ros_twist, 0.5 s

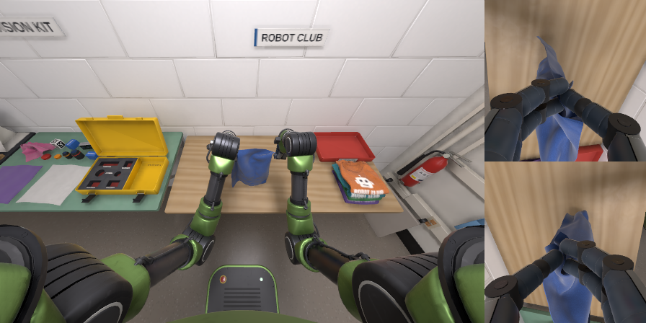R 582 -161 303, 27 8 -96, -96 2 -27, 0, tips 0 -11 146, 12 4 148, -12 4 148. L 576 45 300, 27 -6 -96, 96 12 26, 0, tips 0 4 144, 12 -5 146, -12 -7 146. Base. Head 0 52. Camera 109 0 856, 61 0 -79, 0 -100 0

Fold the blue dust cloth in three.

right_twist: {linear: {x: 0.029, y: 0.020, z: 0.003}, angular: {x: 0.01, y: 0.02, z: -0.05}}
right_gripper: {position: 0.000}
right_thumb: {thumb_x: 0.000, thumb_y: 0.000, thumb_z: 0.000}
right_index: {index_x: 0.000, index_y: 0.000, index_z: 0.000}
right_middle: {middle_x: 0.000, middle_y: 0.000, middle_z: 0.000}
left_twist: {linear: {x: 0.029, y: 0.034, z: 0.004}, angular: {x: 0.00, y: 0.02, z: 0.02}}
left_gripper: {position: 0.000}
left_thumb: {thumb_x: 0.000, thumb_y: 0.000, thumb_z: 0.000}
left_index: {index_x: 0.000, index_y: 0.000, index_z: 0.000}
left_middle: {middle_x: 0.000, middle_y: 0.000, middle_z: 0.000}
cmd_vel: {linear: {x: 0.000, y: 0.000}, angular: {z: 0.000}}
head: {pan: 0.00, tilt: 0.00}
